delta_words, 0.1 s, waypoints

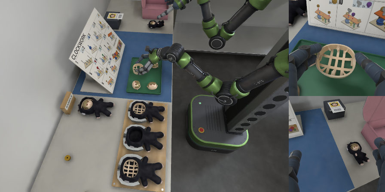R 113 556 1000, -72 57 39, 40 -13 91, 126, tips 0 -75 146, 12 74 147, -12 74 147. L -44 702 654, -81 56 -17, -13 11 99, 62, tips 0 41 145, 12 -35 146, -12 -43 147. Camera 775, -1 84 54, 100 1 0

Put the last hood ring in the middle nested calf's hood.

R right 0 tipaway 0 L up 7 near 34 ccw 1 close 15t500497500i500498500m500506500
